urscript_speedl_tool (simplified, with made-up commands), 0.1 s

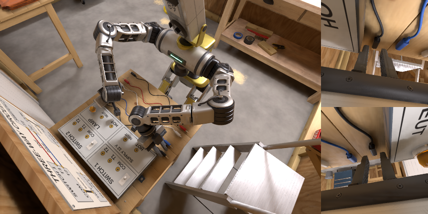R -266 703 453, -46 79 41, -66 0 -75, 24. L 34 703 187, 46 79 -41, 66 0 75, 24. Base. Camera 737, 3 86 50, 100 -4 0

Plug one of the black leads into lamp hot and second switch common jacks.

right: speedl(in_tool([0.032, 0.009, 0.041, 0.00, 0.00, 0.00]), a=5)
right: rq_move(200)
left: speedl(in_tool([0.023, -0.007, 0.035, 0.00, 0.00, 0.00]), a=5)
left: rq_move(200)
set_base([0.000, 0.000, 0.00])
